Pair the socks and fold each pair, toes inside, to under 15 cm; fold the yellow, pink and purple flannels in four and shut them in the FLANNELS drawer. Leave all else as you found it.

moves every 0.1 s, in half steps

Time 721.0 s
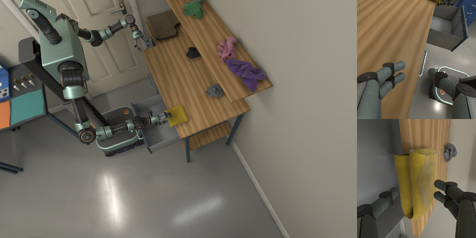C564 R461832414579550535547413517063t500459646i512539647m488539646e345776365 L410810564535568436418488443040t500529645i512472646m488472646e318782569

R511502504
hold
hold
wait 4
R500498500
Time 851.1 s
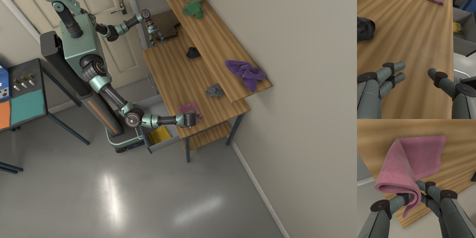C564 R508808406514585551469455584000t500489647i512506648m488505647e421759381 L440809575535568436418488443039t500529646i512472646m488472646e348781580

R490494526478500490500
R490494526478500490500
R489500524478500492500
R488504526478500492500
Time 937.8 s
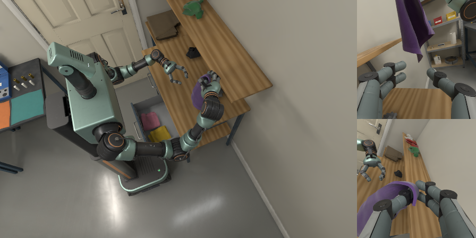C564 R524694398504534594578440518000t500493647i512506648m488506647e485742326 L491757442567510426429537440036t500527646i512474647m488474647e377770464

R485530494492506522500 L501538492497500497500
R482532496492508522500 L502540490
R482532496492508522500 L500540489498500499500
R485530494494506521500 L497536490498500499500
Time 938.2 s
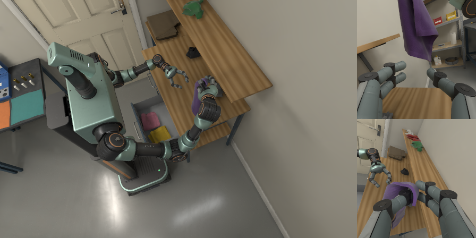C564 R521701397503540592588455516000t500493647i512506648m488506647e482746326 L491765441567508426429537440036t500527646i512474647m488474647e377772459

R491516496497504514500 L498522495
hold
R496498499
L498498499
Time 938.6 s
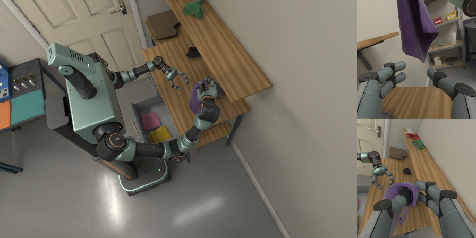C564 R520703397503541591590459516000t500493647i512506648m488506647e481747326 L491768440567507426430537439036t500527646i512474647m488474647e377773457

hold
hold
hold
hold
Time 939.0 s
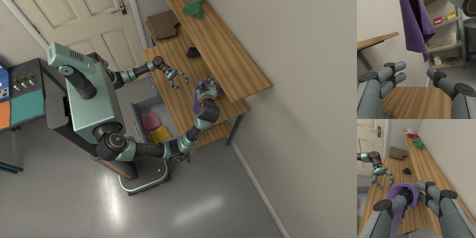C564 R520703397503541591590458516000t500493647i512506648m488506647e481747326 L491768440567508426430537439036t500527646i512474647m488474647e377773457

hold
hold
hold
hold
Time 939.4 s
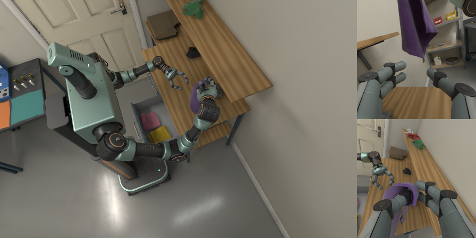C564 R520703397503541591590458516000t500493647i512506648m488506647e481747326 L491768440567508426430537439036t500527646i512474647m488474647e377773458

hold
hold
hold
hold
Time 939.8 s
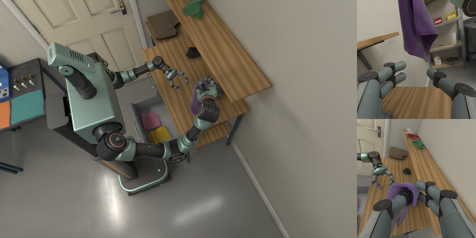C564 R520703397503541591590458516000t500493647i512506648m488506647e481747326 L491768440567508426430537439036t500527646i512474647m488474647e377773458

hold
hold
hold
hold
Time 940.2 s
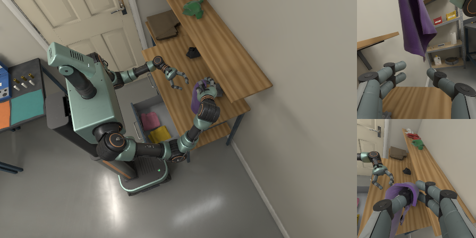C564 R520703397503541591590458516000t500493647i512506648m488506647e481747326 L491768440567508426430537439036t500527646i512474647m488474647e377773458

hold
hold
hold
hold
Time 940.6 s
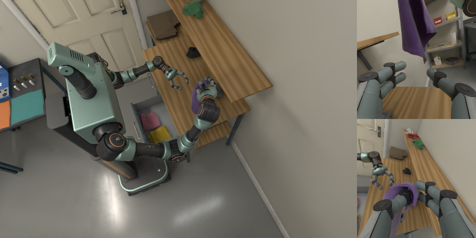C564 R520703397503541591590458516000t500493647i512506648m488506647e481747326 L491768440567508426430537439036t500527646i512474647m488474647e377773458

hold
hold
hold
hold
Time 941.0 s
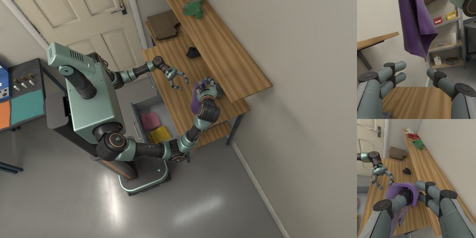C564 R520703397503541591590458516000t500493647i512506648m488506647e481747326 L491768440567508426430537439036t500527646i512474647m488474647e377773458

hold
hold
hold
hold
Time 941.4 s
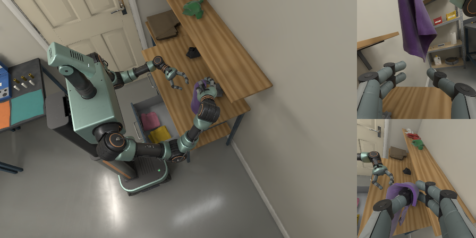C564 R520703397503541591590458516000t500493647i512506648m488506647e481747326 L491768440567508426430537439036t500527646i512474647m488474647e377773458

hold
hold
hold
hold
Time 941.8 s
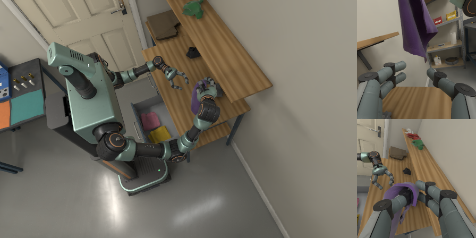C564 R520703397503541591590458516000t500493647i512506648m488506647e481747326 L491768440567508426430537439036t500527646i512474647m488474647e377773458

hold
hold
hold
hold
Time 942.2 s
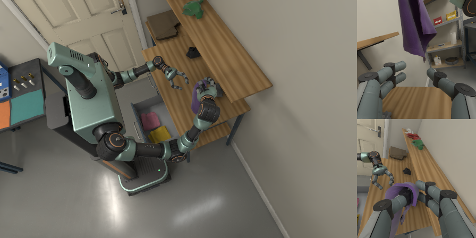C564 R520703397503541591590458516000t500493647i512506648m488506647e481747326 L491768440567508426430537439036t500527646i512474647m488474647e377773458

hold
hold
hold
hold
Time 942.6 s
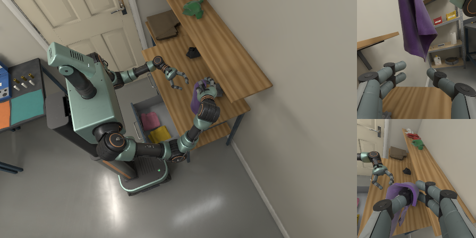C564 R520703397503541591590458516000t500493647i512506648m488506647e481747326 L491768440567508426430537439036t500527646i512474647m488474647e377773458

hold
hold
hold
hold
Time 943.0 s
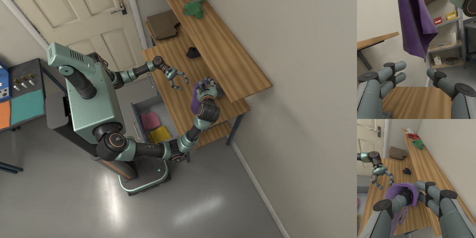C564 R520703397503541591590458516000t500493647i512506648m488506647e481747326 L491768440567508426430537439036t500527646i512474647m488474647e377773458

hold
hold
hold
hold
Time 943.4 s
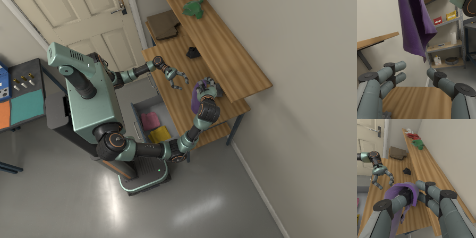C564 R520703397503541591590458516000t500493647i512506648m488506647e481747326 L491768440567508426430537439036t500527646i512474647m488474647e377773458

hold
hold
hold
hold
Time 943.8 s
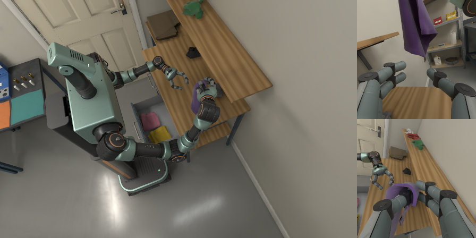C564 R520703397503541591590458516000t500493647i512506648m488506647e481747326 L491768440567508426430537439036t500527646i512474647m488474647e377773458

R498498499499496491500 L498496499499500497500
R500498500500490483500
R502498501501488481500 L498496499499500497500
R500498500501488481500 L499494497499500497500
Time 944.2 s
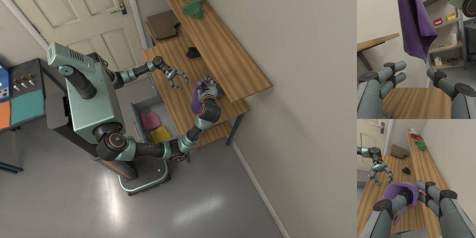C564 R521703397501540592583449521000t500493647i512506648m488506647e482747326 L491767440567506426430538439036t500527646i512474647m488474647e377773457

R499498502500488478500 L499494497497500497500
R499500502500488478500
R500500500501488481500 L498496499499498497500
R500498500501488481500 L498494499
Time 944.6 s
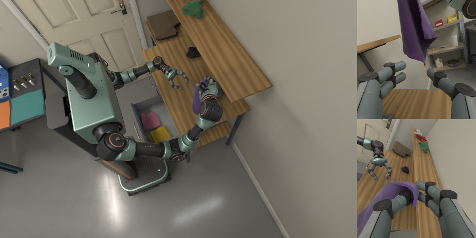C564 R521703397499540592573437528000t500493647i512506648m488506647e482746326 L491766440568504427431538438036t500527646i512474647m488474647e377773457

R500498500501488479500 L496494499499500497500
R499498502500488478500 L496496499499500497500
R499498502499490480500 L498496499499498497500
R499498502501488481500 L498494499499498497500
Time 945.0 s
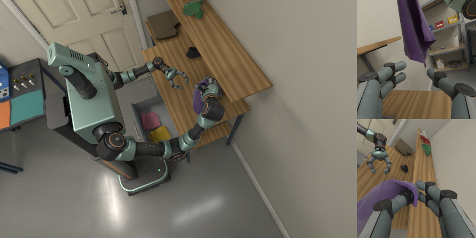C564 R521703398497541591560427534000t500493646i512506648m488505647e482745327 L491766440569502427432539437036t500527646i512474647m488474647e376773457

R500498500501488479500 L498494499497500497500
R500498500501488479500
R500498500499488480500 L499496497499500497500
R499498502499488480500 L496494499
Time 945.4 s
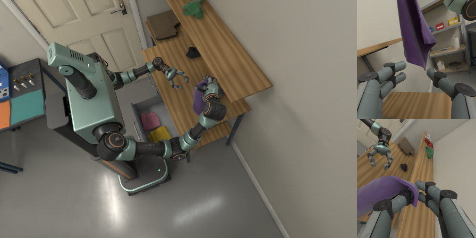C564 R522703398495541591545420539000t500493646i512506648m488505647e483745328 L491765440569500427433539437036t500527646i512474647m488474647e376773457

R501498503501490479500 L496494499499498497500
R499498502501488479500 L498494499499498497500
R499498502501488481500 L499494497499500497500
R500498500499488480500 L498494499499500497500
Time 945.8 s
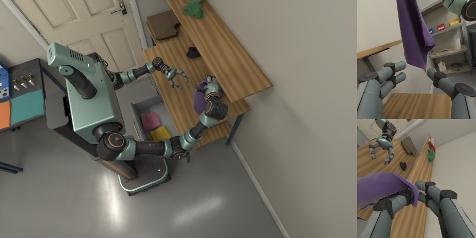C564 R522703399493541591530414541000t500493646i512506648m488505647e483744328 L491764440569498428434540436036t500527646i512474647m488474647e376773456

R500500500499488480500 L498496499499500497500
R499498502501488479500 L498496499499500497500
R499498502501490479500 L498496499497500497500
R500498500501490479500 L496494499497498497500
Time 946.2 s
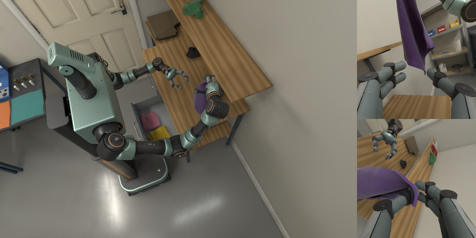C564 R523703400492542590513411543000t500493646i512506648m488505647e484743329 L491764440569495428435540435036t500527646i512474647m488474647e376774456

R500498500499488480500 L496494499499498497500
R500498500499488480500
R499498502501488481500 L498496499499500497500
R499498502501488481500 L498496499
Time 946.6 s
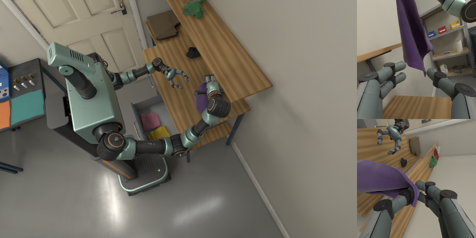C564 R523704400490543590496410543000t500493646i512506648m488505647e484742330 L491763440570494428436540434036t500527646i512474647m488474647e375774456

R500498500500492487500 L499496497499500497500
hold
hold
R496498499
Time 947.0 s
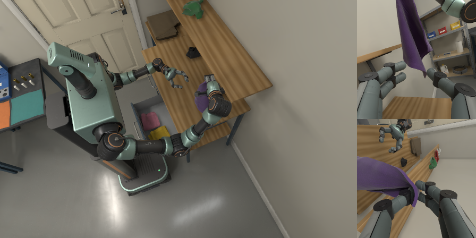C564 R524704400490544589492410543000t500493646i512506648m488505647e484741331 L491763440570493428437541434036t500527646i512474647m488474647e375774456

hold
hold
hold
R496498499
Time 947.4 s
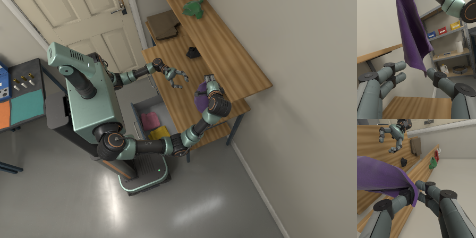C564 R523704400490544589492410543000t500493646i512506648m488505647e484741331 L491763440570493428436541434036t500527646i512474647m488474647e375774456

hold
hold
R498498499
hold
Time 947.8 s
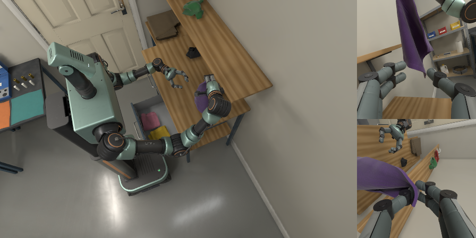C564 R523704401490544589492410543000t500493646i512506648m488505647e484741331 L491763440570493428436541434036t500527646i512474647m488474647e375774456

hold
hold
hold
hold
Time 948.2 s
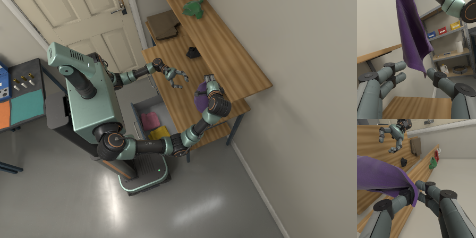C564 R523704401490544589492410543000t500493646i512506648m488505647e484741331 L491763440570493428436541434036t500527646i512474647m488474647e375774456

hold
hold
hold
hold
hold
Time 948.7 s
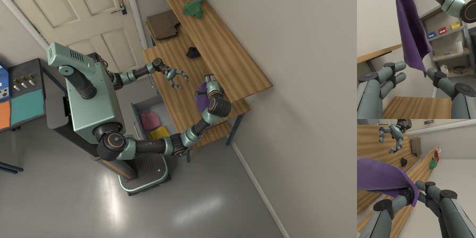C564 R523704401490544589492410543000t500493646i512506648m488505647e484741331 L491763440570493428436541434036t500527646i512474647m488474647e375774456

R497498501 L505498493495504502500
R498498506 L511498487492510505500
R500498506 L515498484490512505500
R500498506 L515498484488512504500
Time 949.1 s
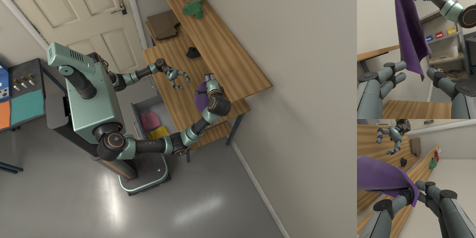C564 R524704402490544589492410543000t500493646i512506648m488505647e484741332 L494763438565490425431535436036t500527646i512474647m488474647e380774454

R498498506 L512498485487512506500
R496498505 L513496483489512507500
R498498506 L513498483489512507500
R498498506 L513498483490514505500
